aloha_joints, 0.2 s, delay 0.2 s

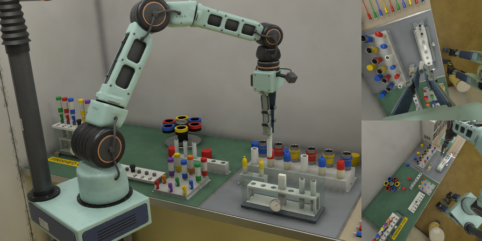R joints -1 29 -25 85 13 70 48, 535 -154 1114, -1 1 -100, -96 -27 0, 15. Torso joints 408. Base. Camera -589 -1055 1640, 62 72 -32, 74 -67 -7
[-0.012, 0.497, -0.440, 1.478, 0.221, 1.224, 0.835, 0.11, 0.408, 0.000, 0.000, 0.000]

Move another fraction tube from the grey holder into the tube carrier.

[0.130, 0.553, -0.451, 1.404, 0.242, 1.247, 0.694, 0.09, 0.408, 0.000, 0.000, 0.000]
